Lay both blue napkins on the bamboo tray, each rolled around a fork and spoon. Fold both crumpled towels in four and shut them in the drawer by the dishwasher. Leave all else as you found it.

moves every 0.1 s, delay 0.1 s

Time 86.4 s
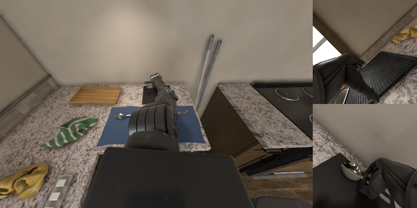C546 R491646447500599512497488599000t515530590i516544592m506537554r492534549l482534545e510591347 L401622179448585504585552494081t513510603i518411604m503410605r489410602l476412586e500609126 E414546

R500493499
R500491499
R500489499
R500488498
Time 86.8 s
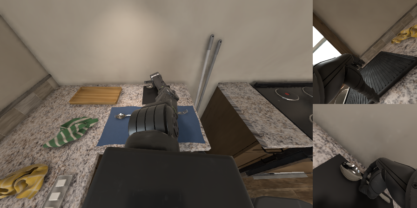C546 R491645447500599512497488599000t514530590i516544592m506537554r492535549l482534544e511591347 L401622179448585504585552494081t513510603i518411604m503410605r489410602l476412586e500609126 E414546

R501488498
R500489498
R500490499
R500491499
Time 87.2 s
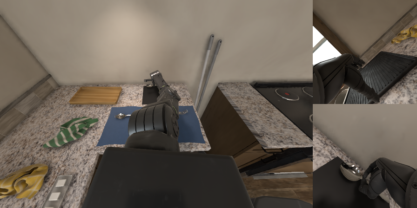C546 R491641447500599512497488599000t514530590i516544592m506537554r492535549l482534544e513591347 L401622178448585504585552494081t513510603i518411604m503410605r489410602l476412586e500609126 E414546

R500493499
R500494498
hold
hold
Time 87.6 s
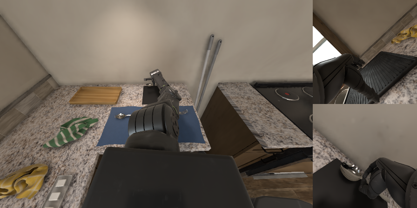C546 R491639446500599512497488599000t514530590i516544592m506537554r492535549l482534544e513590347 L401622178448585504585552494081t513510603i518411604m503410605r489410602l476412586e500609126 E414546

hold
R503497494
R506495487
R510492478t501504498i500496498r499501499l500500499
R514491471
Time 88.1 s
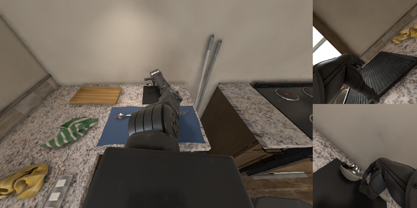C546 R492638445500599512497488599000t514530590i516544592m506537554r492535549l482534544e516591345 L401622178448585504585552494081t513510603i518411604m503410605r489410602l476412586e500609126 E414546

R516493466e536514474
R517496464
R517498463
R517499463
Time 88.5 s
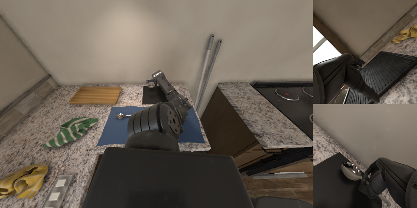C546 R496636435500599512497488599000t515530590i516544592m506537554r491535548l482534544e527596337 L401622179448585504585552494081t513510603i518411604m503410605r489410602l476412586e500609126 E414546

R517499463
R517500463
R516499463499499500500
R516500463
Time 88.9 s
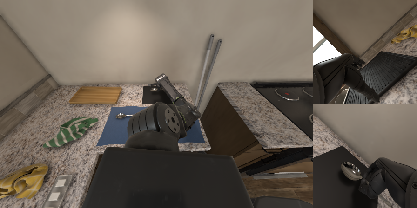C546 R502636423500599512497488599000t515530590i516544592m506537554r491536548l482534543e536600327 L401622179448585504585552494081t513510603i518411604m503410605r489410602l476412586e500610126 E414546

R516500463
R516500463
R516500462
R516500462
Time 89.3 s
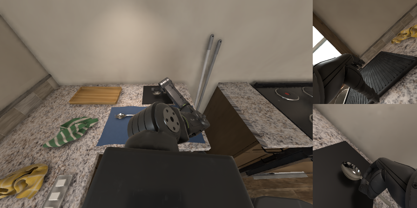C546 R507636411500599512496488599000t515530590i516544592m506537554r491536548l482534543e543603317 L401622179448585504585552494081t513510603i518411604m503410605r489410602l476412586e500610126 E414546

R516500462498500501500
R516500463e518497466
R515500463
R515501463499499500500
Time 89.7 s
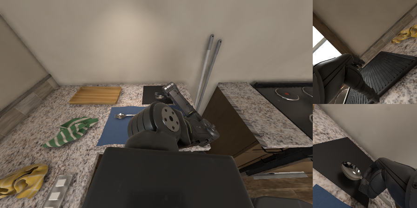C546 R513636399500599511496489599000t515530590i516544592m506537554r491536548l482534543e549604305 L401622179448585504585552494081t513510603i518411604m503410605r489410602l476412586e500610126 E414546

R514501463
R514501463
R513501464
R513501464
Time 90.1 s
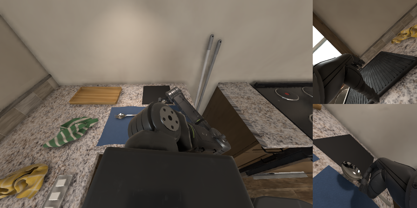C546 R518636387500599511496489599000t515530590i516544592m506537554r491536548l482534543e553603293 L401622179448585504585553494081t513510603i518411604m503410605r489410602l476412586e500610126 E414546

R512505464e513485464
R512508465e518476467
R510511467e519471472
R509511471e515474476
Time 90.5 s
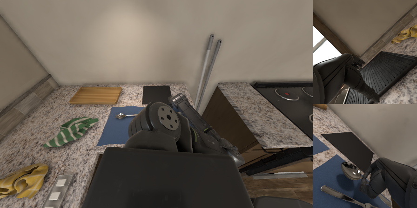C546 R522637375500599511496489599000t515530590i516544592m506537554r491536548l482534543e557599280 L401622179448585504585553494081t513510603i518411604m503410605r489410602l476412586e500610127 E414546

R507510477e511480481
R505508483e507485487
R503505490
hold
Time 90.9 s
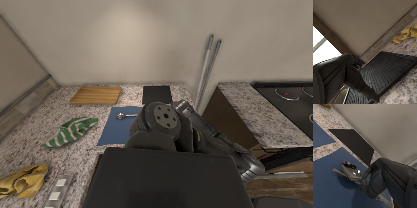C546 R525641367500599511496489599000t515530590i516544592m506537554r491536548l482534543e561591273 L401622179448585504585553494081t513510603i518411604m503410605r489410602l476412586e500610127 E414546

hold
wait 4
R499500501
hold
hold
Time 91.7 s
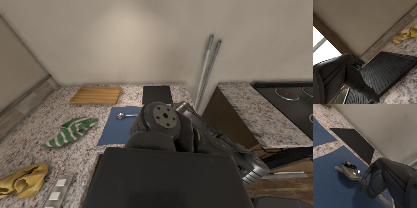C546 R525641365500599510495490599000t515530590i516544592m506537554r491536548l482534543e562590272 L401622179448585504585553494081t513510603i518411604m503410605r489410602l476412586e500610127 E414546

R499500501
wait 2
R499501500e502497502
R499503500e503495503
R499505500e504494504
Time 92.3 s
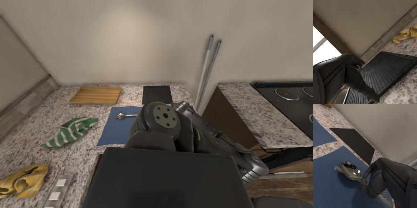C546 R525641366499599510496490599000t515530590i516544592m506537554r491536548l482534543e562590273 L401622179448585504585553494081t513510603i518411604m503410605r489410602l476412586e500610127 E414546

R499506500e504494504
R499507500e503495504
R500507500e503495504
R500507500e503495504
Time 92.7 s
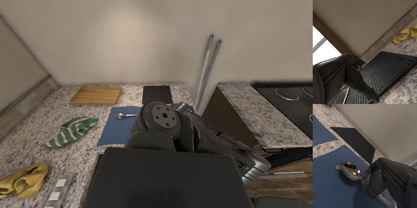C546 R525643366499599510495490599000t515530590i516544592m506537554r491536548l482534543e563589274 L401622179448585504585553494081t513510603i518411604m503410605r489410602l476412586e500610127 E414546

R499506500e503496504
R499504500e502497503
R499503500e501498502
hold
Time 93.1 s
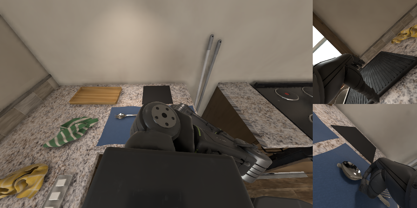C546 R525645366499599510496490599000t515530590i516544592m506537554r491536548l482534543e564587275 L401622179448585504585552494081t513510603i518411604m503410605r489410602l476412586e500610127 E414546

hold
hold
hold
Ri501497499
Rt500501500i500499500
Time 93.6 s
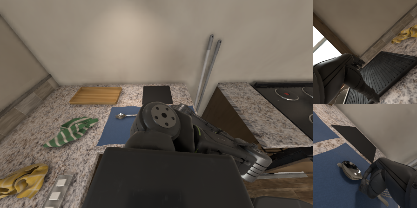C546 R525646366499599510496490599000t515530590i516544592m506537554r491536548l482534543e564587276 L401623179448585504585553494081t513510603i518411604m503410605r489410602l476412586e500610127 E414546

Rt500499500i500501500
Rt500498500
Rt500498500i500502500
Rt500497500i499503500
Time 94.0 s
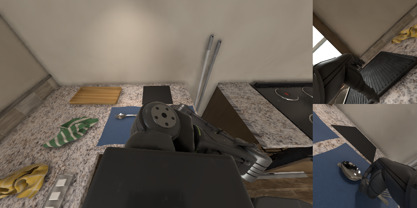C546 R525646366499599510496490599000t515529590i516545592m506537554r491536548l482534543e564587276 L401623179448585504585553494081t513510603i518411604m503410605r489410602l476412586e500610127 E414546

Rt500494501i499508500m500500501r500500501l500500501
Rt500493500i499509500m500499504r500499504l500500502
Rm500499506r500499503l500499503
Rm500500505r501498503l501498503
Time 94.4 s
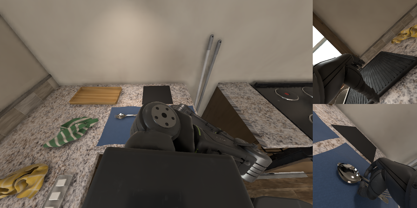C546 R525646366499599510496490599009t515523591i515553592m506536557r491535550l481534545e564587276 L401623179448585504585553494081t513510603i518411604m503410605r489410602l476412586e500610127 E414546

Rt499500500m500500504r501498503l501499503
Rt500502500i500501500l501499502
Rr500500502
Rl500500501
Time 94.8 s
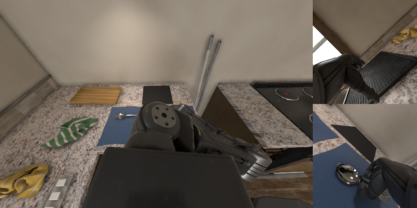C546 R525646366499599510496490599011t514523590i515555592m506536561r492533553l482532548e564587276 L401623179448585504585553494081t513510603i518411604m503410605r489410602l476412586e500610127 E414546

Rm499501501l500500501
Rr500500501
Rl500500501
R499496501501500500500r500501501
R499488503503500500500
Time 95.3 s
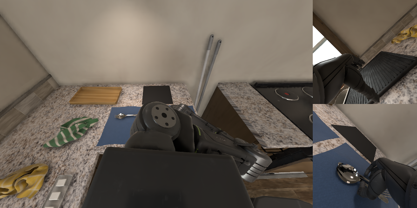C546 R525646366499599510496490599010t515524590i515556592m505537562r492533555l482532549e564587276 L401623179448585504585553494081t513510603i518411604m503410605r489410602l476412586e500610127 E414546

R497477506506500500500
R494467510509500500500
R487462514511500500500
R481461517512500501500e501500510
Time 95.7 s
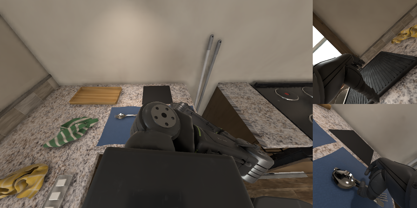C546 R524640367499599516496484599010t515524590i515556592m505537562r492534555l482532550e564586275 L401623179448585504585553494081t513510603i518411604m503410605r489410602l476412586e500610127 E414546

R474464519511500501500e501501519
R471469519510500501500e500503524
R471476517509500500500e493516520
R475483513507500500500e486525513
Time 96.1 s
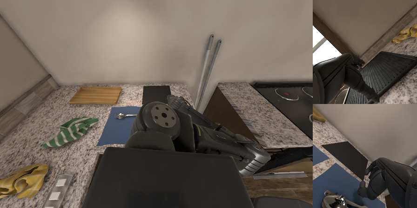C546 R517627374499596528496472596010t515524590i515556592m505537562r492534555l482532550e564587280 L401622179448585504585553494081t513510603i518411604m503410605r489410602l476412586e500610127 E414546

R482489508e485526506
R490494504e490517502
R496498502501500500500e495508501
hold
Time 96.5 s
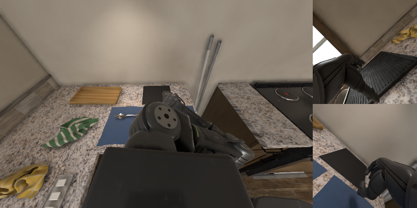C546 R510623377499594534496466594010t515524590i515556592m505537562r492534555l482532550e561594283 L401622179448585504585552494081t513510603i518411604m503410605r489410602l476412586e500610127 E414546

hold
hold
Rt500499501i499501501
Rt500494507i499508508m500500508r499500503l500500501
Rt500482513i498520513m499512529r499501521l501497510
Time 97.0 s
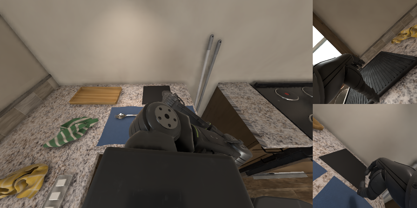C546 R510623378499594534496466594011t515523591i514557593m505537563r492534555l482532550e560594283 L401622179448585504585553494081t513510603i518411604m503410605r489410602l476412586e500610127 E414546

Rt500475513i501528511m499531540r497522543l499509532
Rt500472506i502523504m499549533r497546543l495535540
Rt498482500i504512499m499543515r499550526l493555525
Ri503504499m500524503r500537506l495545506
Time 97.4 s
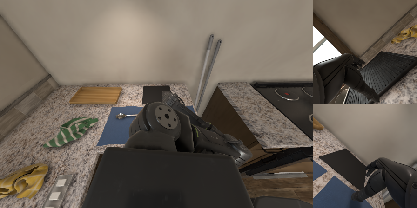C546 R510623378499594534496466594072t515495604i515587605m503573605r489563602l480550589e560594283 L401622179448585504585553494081t513510603i518411604m503410605r489410602l476412586e500610127 E414546

Rt498497499m500510499r501515498
Rr500508498l501507497
Rr500504499l500504498
Rl500504498
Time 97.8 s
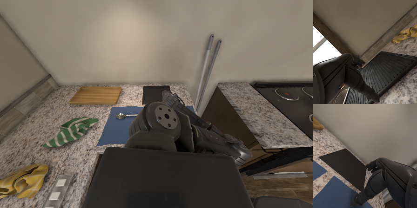C546 R510623378499594534496466594081t512490603i517589604m503589605r490588602l477585587e560594283 L401622179448585504585552494081t513510603i518411604m503410605r489410602l476412586e500610127 E414546

hold
hold
R500495500e500495500 L500495500e500496500
R500487500e500487500 L500487500e500488500
R500478500e500479500 L499478500e499479500
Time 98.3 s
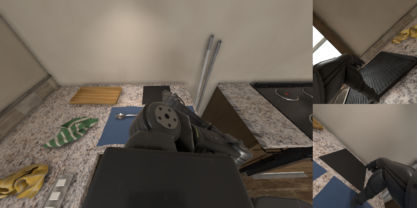C546 R510623378499594534496466594081t512490603i517589604m503590605r489590602l476588586e560595283 L401622179448585504585552494081t513510603i518411604m503410605r489410602l476412586e500610127 E414546

R499474500e500474500 L499474500e500474500
R499476500e499475499 L499476500e500475500
R499483500e500482499 L500484500e501482500
L500492500
